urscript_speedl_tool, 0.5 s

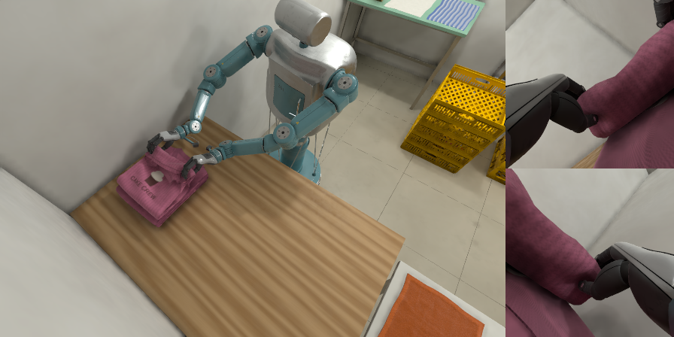R -451 954 732, -67 45 -59, -34 -89 -30, 10, tips 19 38 123, 21 63 125, 4 63 125. L -282 953 604, -62 45 -64, 32 89 32, 10, tips 12 -38 122, 22 -62 124, 5 -64 125. Base. Camera 1864, 0 83 56, 100 0 0

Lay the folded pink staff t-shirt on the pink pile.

speedl(in_tool([-0.001, -0.001, 0.000, 0.00, 0.00, 0.00]), a=5) # right
rq_move(255) # right
set_thumb([0.000, 0.000, 0.000]) # right
set_index([0.000, 0.000, 0.000]) # right
set_middle([0.000, 0.000, 0.000]) # right
speedl(in_tool([0.000, 0.001, 0.001, 0.00, 0.00, 0.00]), a=5) # left
rq_move(255) # left
set_thumb([0.000, 0.000, 0.000]) # left
set_index([0.000, 0.000, 0.000]) # left
set_middle([0.000, 0.000, 0.000]) # left
set_base([0.000, 0.000, 0.000])
